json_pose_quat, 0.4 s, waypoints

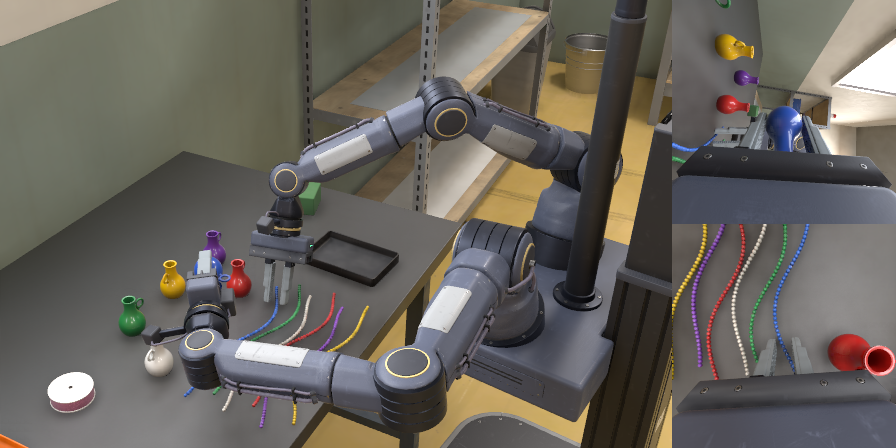R 441 309 15, -14 40 -90, 94 33 0, 21. L 462 457 150, 67 -74 2, 5 7 100, 48. Camera -390 1272 956, 50 -69 -52, -81 -58 0
{"right": {"position": [0.441, 0.309, 0.015], "rotation": [0.180, -0.566, -0.795, -0.125], "gripper": 0.021}, "left": {"position": [0.462, 0.457, 0.150], "rotation": [0.676, 0.643, 0.278, 0.228], "gripper": 0.048}}

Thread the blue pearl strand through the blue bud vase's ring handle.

{"right": {"position": [0.441, 0.308, 0.014], "gripper": 0.000}, "left": {"position": [0.462, 0.458, 0.150], "gripper": 0.039}}
